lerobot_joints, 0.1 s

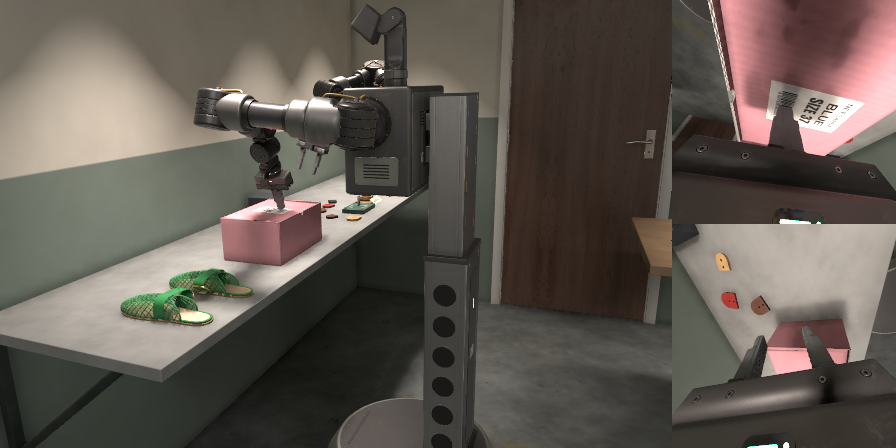R joints 123 51 -121 127 -64 -2 71, 493 -309 240, 30 9 -95, -95 -3 -31, 50. L joints 98 7 -104 104 -53 1 98, 463 -55 157, 1 -38 -93, 100 3 0, 0. Torso joints 772. Base. Camera -411 1443 522, 40 -88 -24, -91 -40 -3
{"right_j1.pos": 122.7, "right_j2.pos": 50.6, "right_j3.pos": -120.7, "right_j4.pos": 126.6, "right_j5.pos": -64.1, "right_j6.pos": -1.7, "right_j7.pos": 71.0, "right_grip.pos": 46, "left_j1.pos": 97.5, "left_j2.pos": 7.5, "left_j3.pos": -104.3, "left_j4.pos": 103.8, "left_j5.pos": -53.4, "left_j6.pos": 1.1, "left_j7.pos": 98.4, "left_grip.pos": 0, "t1.pos": 771.8, "forward.pos": 0.0, "left.pos": 0.0, "turn_left.pos": 0.0}

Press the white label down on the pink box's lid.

{"right_j1.pos": 122.7, "right_j2.pos": 50.6, "right_j3.pos": -120.7, "right_j4.pos": 126.6, "right_j5.pos": -64.1, "right_j6.pos": -1.7, "right_j7.pos": 71.0, "right_grip.pos": 46, "left_j1.pos": 97.0, "left_j2.pos": 7.5, "left_j3.pos": -104.6, "left_j4.pos": 103.6, "left_j5.pos": -53.2, "left_j6.pos": 0.7, "left_j7.pos": 98.0, "left_grip.pos": 0, "t1.pos": 771.8, "forward.pos": 0.0, "left.pos": 0.0, "turn_left.pos": 0.0}
